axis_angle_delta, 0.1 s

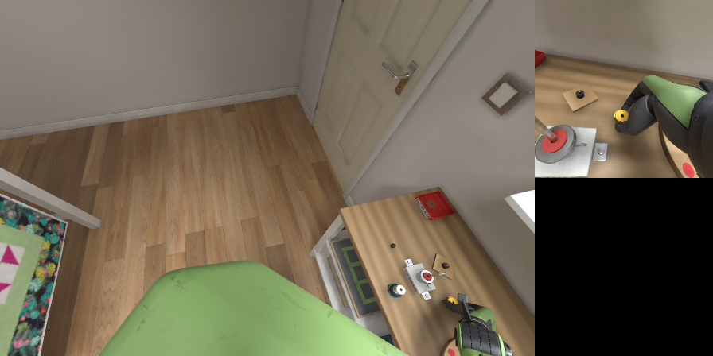R 405 -451 25, 33 17 -93, 45 -89 0, 12, tips 15 29 124, 15 67 125, 6 44 70, -10 40 62. Base. Camera 108 34 789, 44 26 -86, 51 -86 0

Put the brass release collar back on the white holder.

position: 0.0 0.0 0.7; rotation: -0.02 -0.03 -1.00 0.5; gripper: 0.0; thumb: 0.1 1.2 -0.3; index: 0.1 -1.1 -0.3; middle: 0.0 0.0 -0.3; ring: 0.0 0.0 -0.3
base: 0.0 0.0 0.0
